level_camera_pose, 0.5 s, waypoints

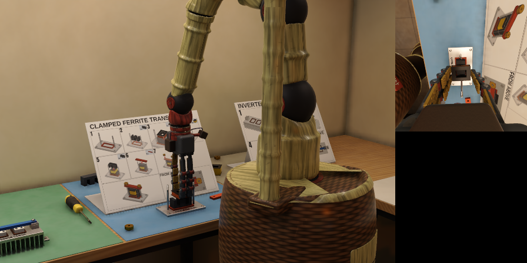R -54 549 1570, 0 100 0, -53 0 85, 51. Base. Camera 1420, 0 23 97, 100 0 0
R487637642500600500447500585051 B500500500

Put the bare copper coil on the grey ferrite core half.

R487639642500600500447500585047
